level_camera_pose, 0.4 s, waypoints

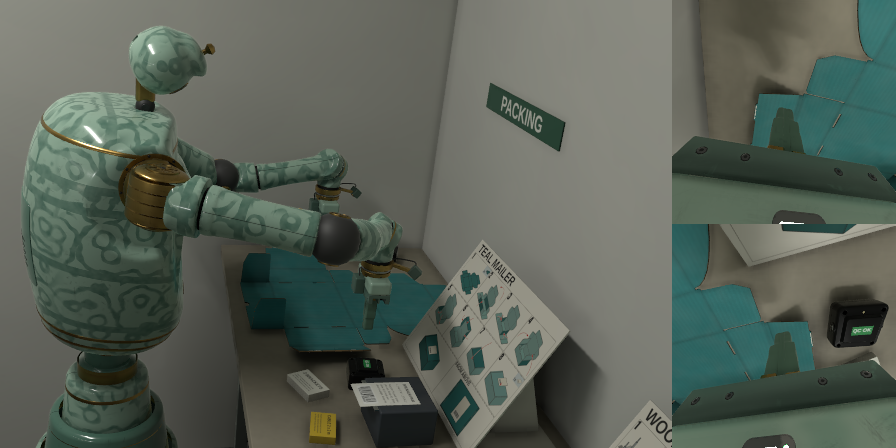R 148 792 1570, -2 100 0, 19 1 -98, 0. L 41 791 2043, -1 100 -1, 22 -1 -98, 0. Base. Camera 869, 3 34 94, 100 -10 0
R537698642498600500519501402000 L510698761499600499522499402000 B500500500

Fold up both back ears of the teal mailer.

R545712649499600501519501402000 L521712757500600500522500402000
